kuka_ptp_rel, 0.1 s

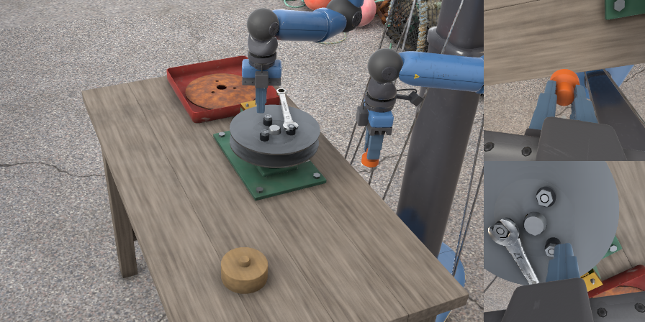R joints -22 1 107 0 -108 -44, 408 -82 169, 0 0 -100, 92 -40 0, 0. L joints -19 -32 129 0 -97 -1, 226 162 143, 0 0 -100, -35 -94 0, 22. Torso joints 805. Base. Camera 980 1178 994, -31 -75 -58, -93 38 1

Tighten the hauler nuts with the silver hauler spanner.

R: PTP_REL {A1 0.03, A2 -0.33, A3 0.51, A4 0.01, A5 -0.05, A6 -0.03}
L: PTP_REL {A1 -0.59, A2 -0.27, A3 0.25, A4 -0.09, A5 0.11, A6 0.58}
L: GRIP(0.3)
